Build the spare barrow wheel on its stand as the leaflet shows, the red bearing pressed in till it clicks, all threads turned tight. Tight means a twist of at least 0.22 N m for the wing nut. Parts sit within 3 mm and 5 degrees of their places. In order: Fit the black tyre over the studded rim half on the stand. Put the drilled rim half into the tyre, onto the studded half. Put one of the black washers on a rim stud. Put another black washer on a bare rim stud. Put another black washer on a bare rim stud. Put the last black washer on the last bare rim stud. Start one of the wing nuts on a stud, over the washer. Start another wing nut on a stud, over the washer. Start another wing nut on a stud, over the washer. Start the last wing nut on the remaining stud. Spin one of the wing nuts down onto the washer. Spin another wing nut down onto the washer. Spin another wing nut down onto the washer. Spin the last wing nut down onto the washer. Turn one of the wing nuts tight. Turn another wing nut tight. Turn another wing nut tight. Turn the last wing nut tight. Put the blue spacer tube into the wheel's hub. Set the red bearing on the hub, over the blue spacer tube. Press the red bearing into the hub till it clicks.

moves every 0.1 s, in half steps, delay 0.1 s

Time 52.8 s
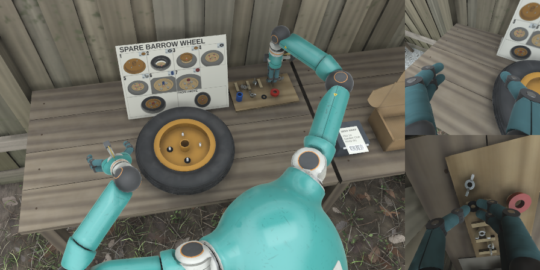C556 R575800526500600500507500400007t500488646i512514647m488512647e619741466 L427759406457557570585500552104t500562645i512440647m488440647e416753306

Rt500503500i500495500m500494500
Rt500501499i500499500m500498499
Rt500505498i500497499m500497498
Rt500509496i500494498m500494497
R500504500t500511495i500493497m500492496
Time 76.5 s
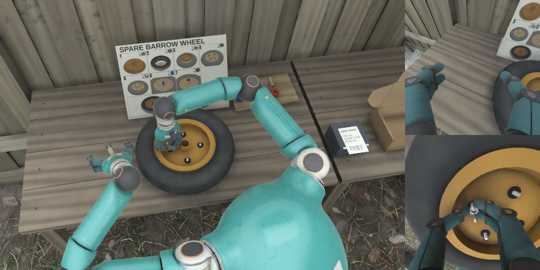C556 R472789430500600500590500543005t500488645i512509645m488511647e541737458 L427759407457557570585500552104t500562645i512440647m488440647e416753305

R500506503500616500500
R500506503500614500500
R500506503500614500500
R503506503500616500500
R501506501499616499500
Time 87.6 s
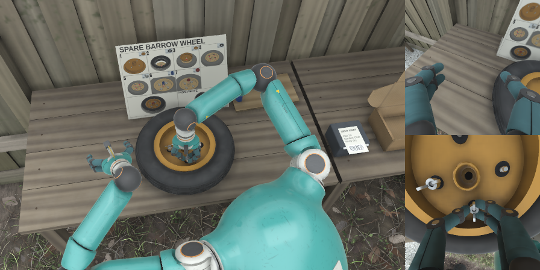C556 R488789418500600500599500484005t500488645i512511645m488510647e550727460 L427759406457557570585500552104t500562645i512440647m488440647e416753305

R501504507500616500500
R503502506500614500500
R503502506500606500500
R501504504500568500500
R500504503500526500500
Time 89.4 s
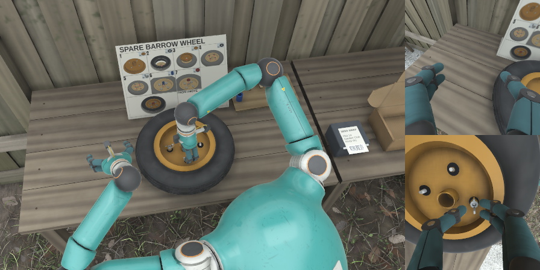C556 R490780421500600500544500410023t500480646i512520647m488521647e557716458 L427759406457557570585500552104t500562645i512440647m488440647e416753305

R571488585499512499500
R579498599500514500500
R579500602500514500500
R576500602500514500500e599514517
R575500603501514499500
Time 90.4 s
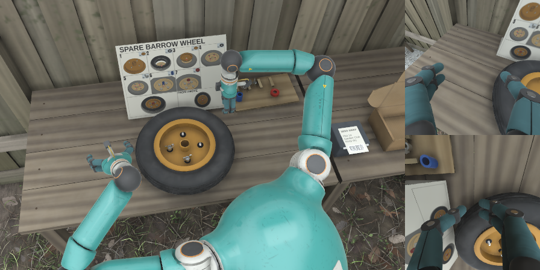C556 R528778474500600500520500402022t500480646i512519646m488519647e603727467 L427759407457557570585500552104t500562645i512440647m488440647e416753305

R558532609500514500500
R554536607501514499500
R551540607501514499500
R545536599503512500500
R538532583503510500500
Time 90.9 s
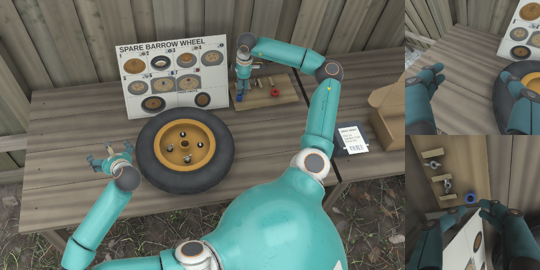C556 R542787504500600499507499400022t500480646i512519646m488519647e608733468 L427759407457557570585500552104t500562645i512440647m488440647e416753305

R524528555
R511524528501504499500
R503518511
R500512503
R500506500501500501500
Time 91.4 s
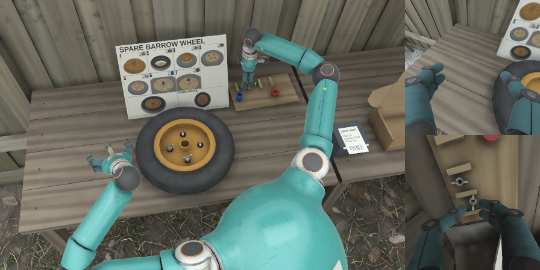C556 R547794514501600500502500400022t500480646i512519646m488519647e606735469 L427759407457557570585500552104t500562645i512440647m488440647e416752305

hold
hold
hold
R500516500500490500500
R501532501500482500500
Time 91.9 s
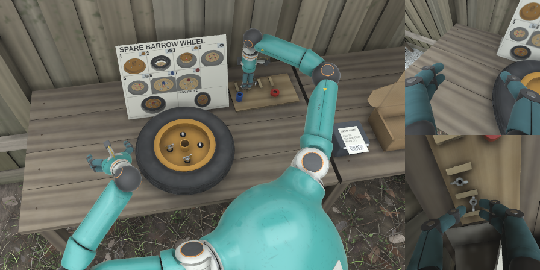C556 R547794514500600500503500400022t500480646i512519646m488519647e607736469 L427759407457557570585500552104t500562645i512440647m488440647e416752305

R501538501500486500500e499504501
R501532499
R500518500
hold
R500502500
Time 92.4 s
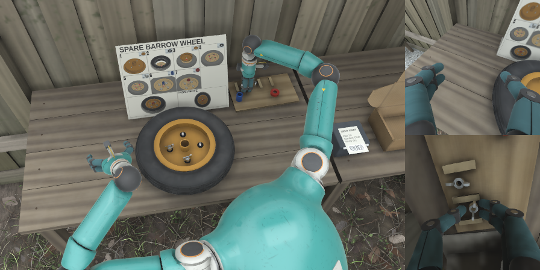C556 R547802514500600500511500401022t500480646i512520646m488519647e607737469 L427759407457557570585500552104t500562645i512440647m488440647e416753305

hold
Rt500505500m500496500
Ri500501500m500495500
Rt500505500i500501500m500495500
Rt500505500i500501500m500495500
Rt500505500m500495500
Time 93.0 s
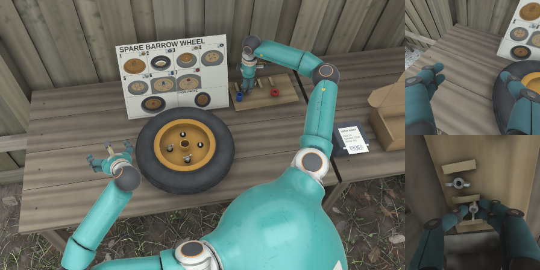C556 R547802514500600500511500401016t500485646i512520647m488515647e607737469 L427759407457557570585500552104t500562645i512440647m488440647e416753305

Rt500505500m500495500
Rt500501500m500499500
Rt500504498i500497499m500497498
Rt500507496i500494498m500494497
hold
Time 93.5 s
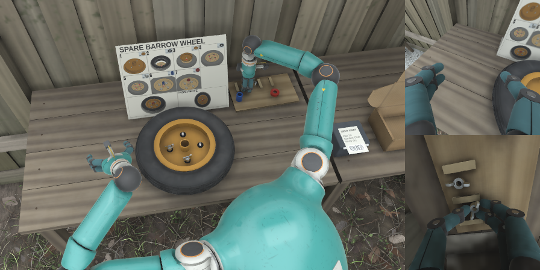C556 R547802514500600500511500401010t500489645i512520646m488512647e607737469 L427759407457557570585500552104t500562645i512440647m488440647e416753305

R500496500t500507497i500494498m500493497
R500478500m500492497
R500458497500496500500i500495499
R499442479500482500500m500494498
R496438456500464500500
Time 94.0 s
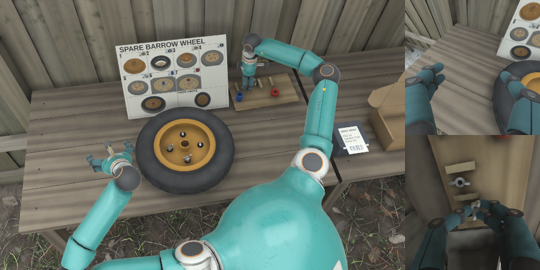C556 R547796513500600500514500401006t500491644i512517645m488510646e608735468 L427759407457557570585500552104t500562645i512440647m488440647e416753305

R490446422500436500500t500506498
R483458395500410500500
R470464394500398500500i500495499m500494498
R456466402499396499500t500508496i500494498m500493497e487482499
R442466414499394499500t500509496i500493498m500491497e467478504
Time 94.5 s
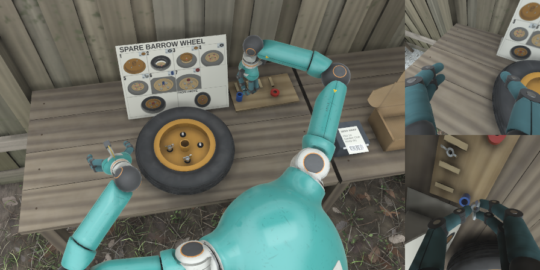C556 R542783490500600501577501436005t500491644i512517646m488510646e612731466 L427759407457557570585500552104t500562645i512440647m488440647e416753305

R433470422499396499500t500508497i500494498m500493497e453478507
R428476428500396500500t500506497i500495498
R425480431500394500500t500505498m500494498
R421488435500394500500t500506497
R418496441500396500500t500508496i500494498m500493497
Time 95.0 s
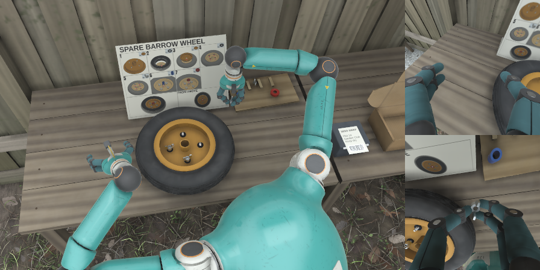C556 R524776470500600501596500529005t500491644i512517646m488510646e596727468 L427759407457557570585500552104t500562645i512440647m488440647e416753306

R415500443499396501500t500509496i500493498m500492497e412494503
R412502443499396501500m500491496
R409502446500396500500t500510496i500492498
R409502449500396500500
R411502453500398500500
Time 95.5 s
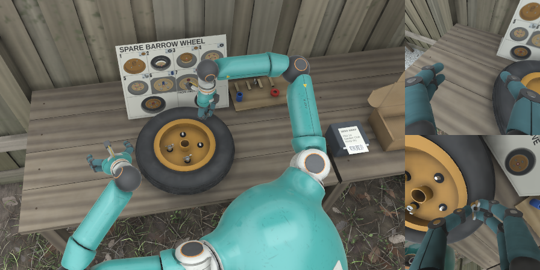C556 R500776454501600500529500596005t500491644i512517646m488509646e570728467 L427759407457557570585500552104t500562645i512440647m488440647e416753306

R418504458501406501500e417508479
R439508470500432503500e439506482
R465512482499460501500
R484512493500482500500t500506498i500495498m500494498
R496510499501494501500
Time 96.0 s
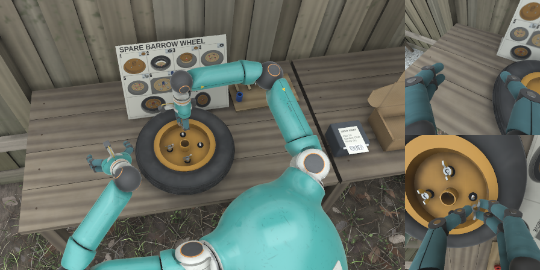C556 R484778446500600500466501594005t500491645i512517646m488509646e555730464 L427759407457557570585500552104t500562645i512440647m488440647e416753306

R500506500
hold
hold
R503518500
R503534500
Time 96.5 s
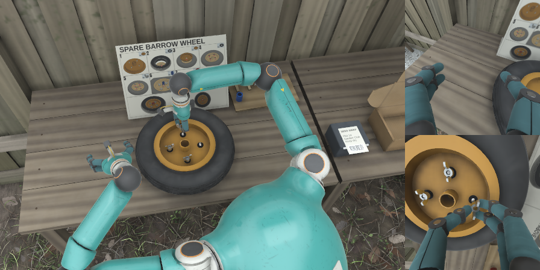C556 R484780445500600500465500594005t500491645i512517646m488509646e556731464 L427759407457557570585500552104t500562645i512440647m488440647e416753305

R503536500
R501526499
R501520499
R501518499
R501522499t500507496
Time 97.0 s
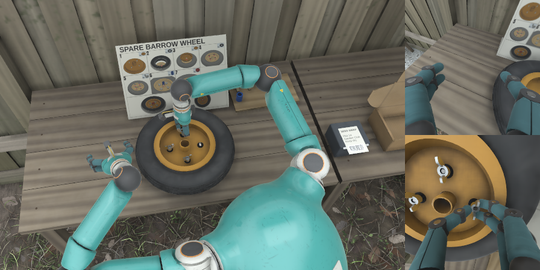C556 R484787445499600500465499594005t500491645i512517646m488509646e556734465 L427759407457557570585500552104t500562645i512440647m488440647e416753305

R501524499499508499500t500508496i500493498m500493497
R499518499499548499500t500509496i500491498m500492497
R496514499499590499500i500490497e496492496
R493510501499610499500i500491497m500495498e496484493
R492506503499614499500t500509496
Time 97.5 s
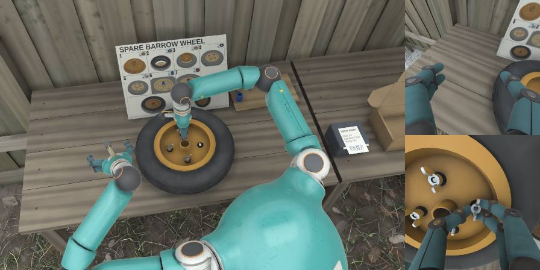C556 R484790444500600500509500600003t500492644i512516646m488507645e556733465 L427758406457557570585500552104t500562645i512440647m488440647e416753305

R492506503500616500500
R493506504499616501500
R494504506499616501500e497486494
R493504507499616499500e497482492
R494504508499614499500e499484493
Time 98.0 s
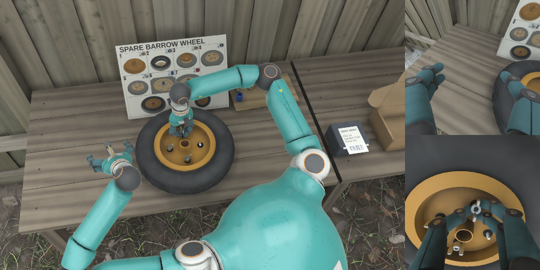C556 R483790445500600500591500541003t500492644i512517646m488507645e555729463 L427758407457557570585500552104t500562645i512440647m488440647e416753305

R497504508499614501500e500484494
R500504508500616500500
R500504508500616500500
R501504507500616500500
R503502506499616501500
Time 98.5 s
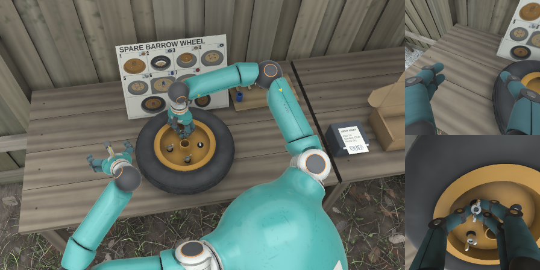C556 R482790446500600500580500440003t500492644i512517645m488507645e555725461 L427759407457557570585500552104t500562645i512440647m488440647e416752305

R503502506497614500500e503480492
R504502504497606500500
R503502503500568500500
R501502501500526500500
hold
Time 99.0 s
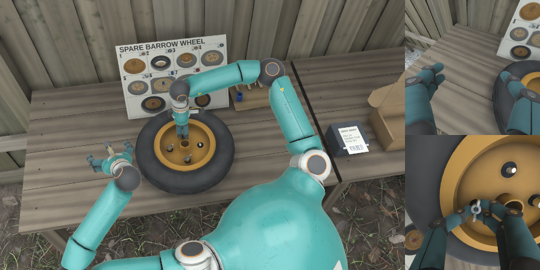C556 R483790448500600500511500401003t500492644i512517645m488507645e556721460 L427759407457557570585500552104t500562645i512440647m488440647e416753305

hold
Rt500504499i500495499m500497499
Rt500499500i500499500m500499500
R500500500t500498500i500501500m500502500
Rt500497500i500503500m500503500
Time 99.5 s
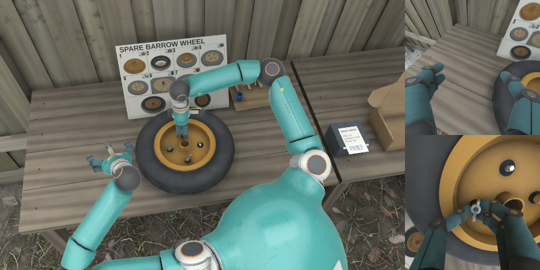C556 R483790448500600500510500400005t500491644i512518646m488508646e556721460 L427759407457557570585500552104t500562645i512440647m488440647e416753305

Rt500497500i500504500m500505500
R500494500t500488500i500509500m500513500
R500474500t500476501i500520501m500524501
R504454501t500473501i500523500m500525500
R523448511t500476500i500516500m500513500
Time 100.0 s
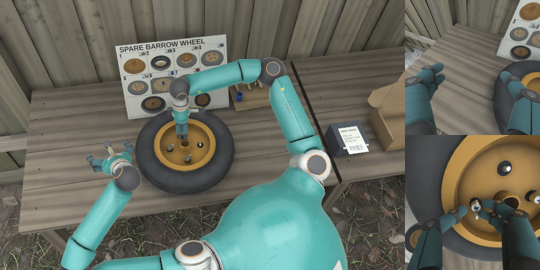C556 R483785447500600500510500401040t500474644i512534647m488527646e557719459 L427759407457557570585500552104t500562645i512440647m488440647e416753305

R545454525500502500500t500482500i500502500m500503500
R576470542t500499500i500493500
R603488555500502500500t500507501i500490501e606496524
R615498566t500510501e615504521
R612498572500502500500e612512515
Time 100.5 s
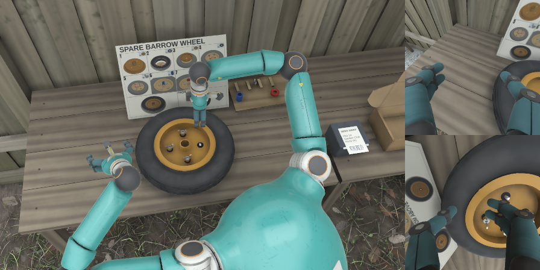C556 R505778460499600500508500400048t500466645i512532647m488531646e580717464 L427759407457557570585500552104t500562645i512440647m488440647e416753305

R608500579i500498500
R603504583500502497500
R599512588
R593518590501502499500
R586524598501504499500e555524496
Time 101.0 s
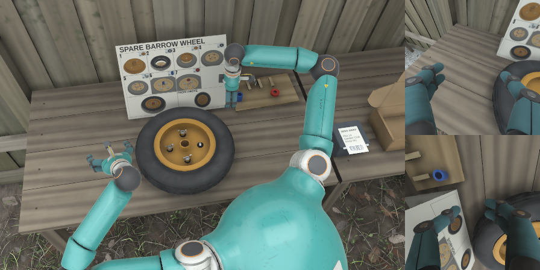C556 R532780483499600500507500400044t500469645i512530647m488531646e605725466 L427759407457557570585500552104t500562645i512440647m488440647e416752305

R581528600e542520494
R575530603500502500500e528518497
R571530605
R564526600501502499500
R552524589
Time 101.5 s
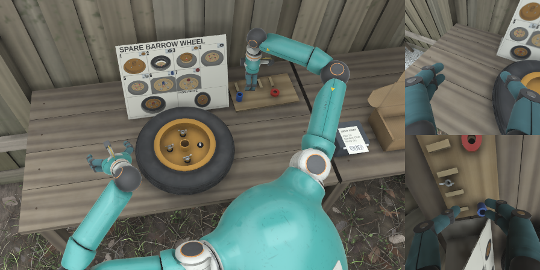C556 R552788511500600499504499400044t500469645i512530647m488531646e611730466 L427759407457557570585500552104t500562645i512440647m488440647e416753305

R534524562
R516522535
R506516514
R501512504
hold
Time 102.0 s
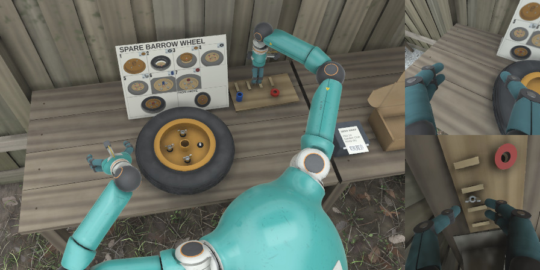C556 R557793520500600500504500400044t500469645i512530647m488531646e609733467 L427759407457557570585500552104t500562645i512440647m488440647e416753305

R499502499
hold
hold
R500510500500526500500
R500522500500546500500
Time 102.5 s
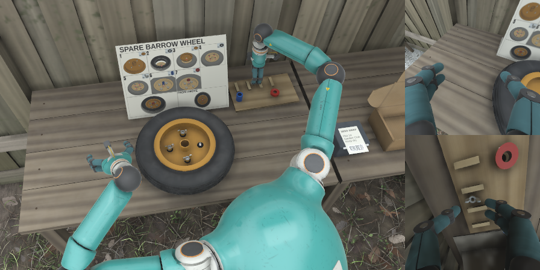C556 R557794520500600500497500400044t500469645i512530647m488531646e610733467 L427759407457557570585500552104t500562645i512440647m488440647e416753305

R500532500500534500500
R500532500
R500520500500502500500
hold
hold
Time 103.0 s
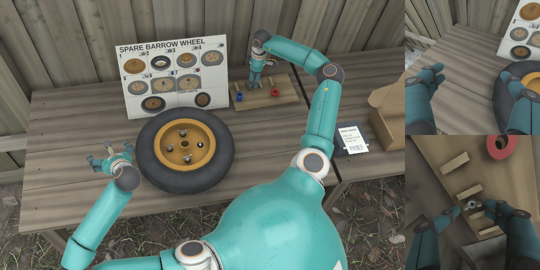C556 R557800520500600500482500402044t500469645i512530647m488531646e610734468 L427759407457557570585500552104t500562645i512440647m488440647e416753305

hold
Rt500505500i500494500m500496500
hold
Rt500505500m500496500
Rt500504500i500496500m500496500
Rt500503500m500496500
Ri500498499m500499500
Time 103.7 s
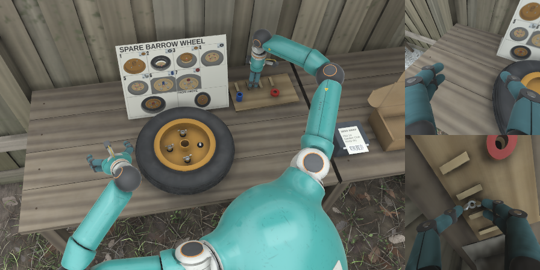C556 R557800520500600500482500402033t500475645i512524647m488526646e610734468 L427759407457557570585500552104t500562645i512440647m488440647e416753305

Rt500507498i500494498m500496499
Rt500511496i500490497m500493498
R500494497t500513496i500489497m500492498
R500480489i500488497m500493498
R503478472t500510497
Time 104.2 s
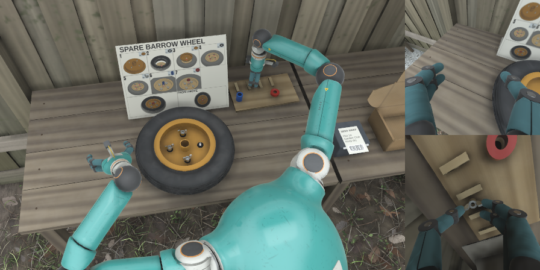C556 R557799520500600500482500402025t500478644i512524647m488518645e610734467 L427759407457557570585500552104t500562645i512440647m488440647e416753305

R506488452t500507498i500489497m500500501
R507498442t500504499i500491498m500503501
R507502442t500502500i500492499m500505502
R504510456t500501500i500493499m500505501
R501520479t500501500i500494499m500504501
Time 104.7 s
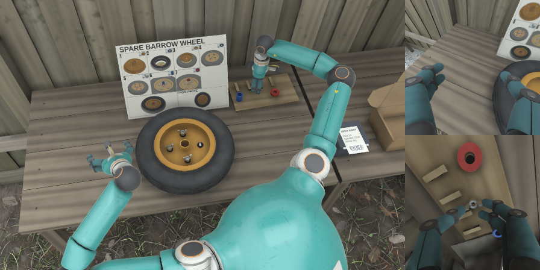C556 R559797507500600500482501402027t500478645i512525647m488519645e620734463 L427759407457557570585500552104t500562645i512440647m488440647e416753305

R500520494t500501500m500503501e501498499
R500510500t500501500i500496499e499494499
Rm500502501
hold
Rt500501499
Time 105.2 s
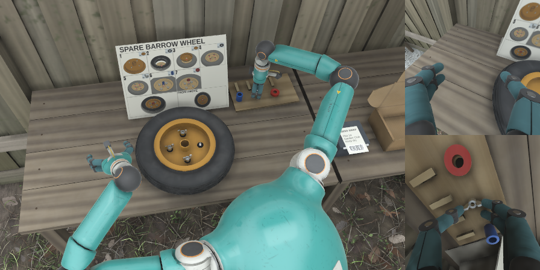C556 R559800505500600500482500402031t500476646i512524647m488523647e620733463 L427759407457557570585500552104t500562645i512440647m488440647e416753305

Rt500501500i500498500
R500502500t500501500i500500501m500499500
Rt500499500i500502500m500501500
Rt500497500i500503500m500503500
Rt500496500i500504499m500505500
Rt500494500i500506500m500506500
Ri500504500
Ri500502500
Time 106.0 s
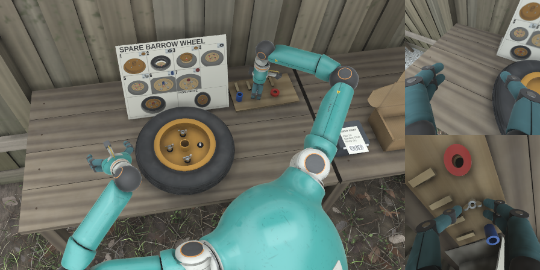C556 R559800505500600500482500402042t500470646i512530647m488529647e620733463 L427759407457557570585500552104t500562645i512440647m488440647e416753305

hold
hold
R500488500
R500468500
R500464500
hold
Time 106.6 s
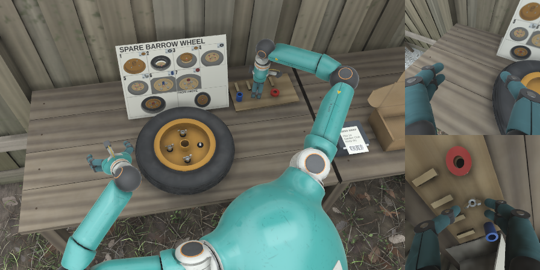C556 R559796505500600500482500402044t500469646i512530647m488530647e620732463 L427759407457557570585500552104t500562645i512440647m488440647e416753305

hold
hold
R500480500500488500500t500509500i500494500m500491500
R500464500500472500500t500511500m500489500
R500472500500442500500t500506500i500494500m500495500
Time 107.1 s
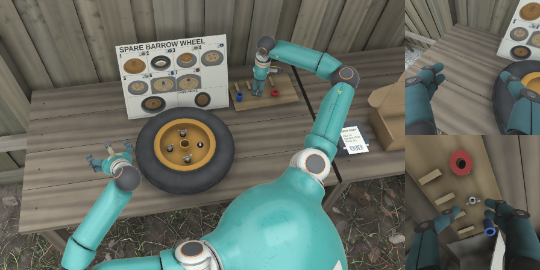C556 R559792505500600500488500401038t500472646i512528647m488526647e620732463 L427759407457557570585500552104t500562645i512440647m488440647e416753305

R503492500500414500500t500505500i500494500m500495500
R503502500500402500500t500503499i500497499m500498499
R503504500500400500500t500508497i500495498m500494498
R501504499500400500500t500503499i500497499m500498499e501498499
R501504499501400499500t500506498i500494499m500496499
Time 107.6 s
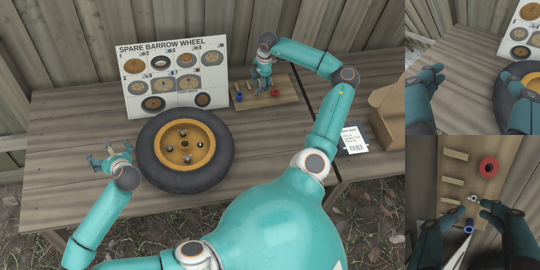C556 R559790505500600500564500423020t500482644i512520646m488518646e621732463 L427759407457557570585500552104t500562645i512440647m488440647e416753305

R500504500501400499500t500497501i500499501m500501501
R501506501500404500500
R501512501500422500500
R503518500500444500500t500498501
R501516499500468500500
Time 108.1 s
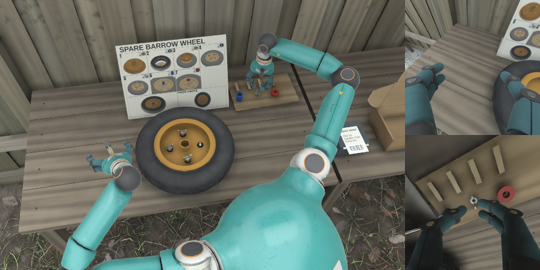C556 R559792505500600500600500495021t500480645i512519647m488518646e621734463 L427759407457557570585500552104t500562645i512440647m488440647e416753305

R500510500
hold
hold
R500500500
hold
R500504500
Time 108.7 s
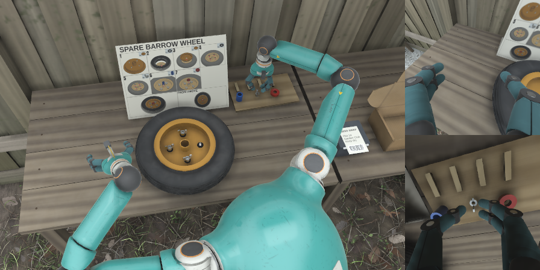C556 R560794505500600500600500504022t500480645i512519647m488519646e621734463 L427759407457557570585500552104t500562645i512440647m488440647e416753305

R499516499500498500500
R500530497500496500500
R501538499e500500500
R500536500
R499520501
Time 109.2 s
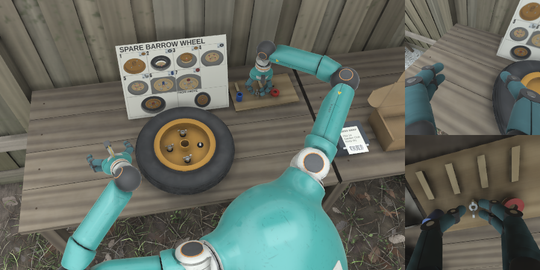C556 R560801505500600500600500506022t500480645i512519647m488519646e621734463 L427759407457557570585500552104t500562645i512440647m488440647e416753305

R500506500
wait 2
R500500500t500504500i500495500m500496500
Rt500505500m500495500
Rt500505500i500494500
Rt500505500i500494500m500495500
